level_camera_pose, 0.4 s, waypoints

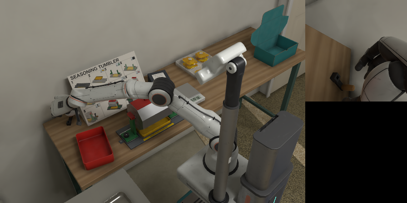R -540 1124 1203, -1 82 57, -100 0 -2, 48, tips 21 18 177, 21 114 178, 9 62 106, -14 57 94, -30 56 84. Base. Camera 1218, -4 66 75, 100 7 0
R365781551499582557400500498048t500500500i500500500m500500500r500500500l500500500 B500500500

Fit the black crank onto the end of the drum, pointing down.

R361790550499582557400500499025t500517500i500484500 B500501500
